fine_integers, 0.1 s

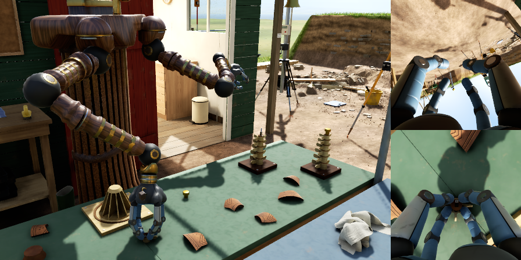R 512 -575 27, 15 -40 -90, -89 34 -30, 25, tips 0 -19 178, 21 0 178, 0 25 179, -23 -1 178. L 430 849 306, 38 66 -64, -92 34 -20, 48, tips 0 34 179, 34 0 179, 0 -34 179, -34 0 179. Base. Camera 1078 -1436 769, -38 87 -33, 92 40 0
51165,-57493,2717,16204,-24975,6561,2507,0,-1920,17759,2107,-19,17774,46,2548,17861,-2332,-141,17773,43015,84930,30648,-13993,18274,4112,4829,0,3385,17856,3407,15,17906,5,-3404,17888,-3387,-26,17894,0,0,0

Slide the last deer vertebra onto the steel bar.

51151,-57369,4302,16204,-24975,6558,999,0,-1560,17567,1375,11,17400,18,1558,17374,-1710,141,17466,43033,84930,30643,-14001,18279,4101,4877,0,3405,17864,3434,14,17888,5,-3446,17912,-3329,-27,17894,1,0,-1
